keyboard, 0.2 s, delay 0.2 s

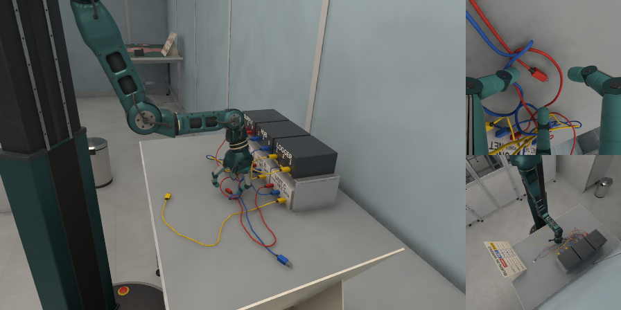R 9 557 958, -22 94 28, -74 -34 58, 73, tips 0 -44 152, 39 23 152, -39 23 151. Base. Camera 596, 1 42 91, 100 -3 0

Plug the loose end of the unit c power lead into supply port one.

> d1 f1 s1 j1 x36 thumb 0 5 0 index -8 -5 -2 middle 6 -4 -1
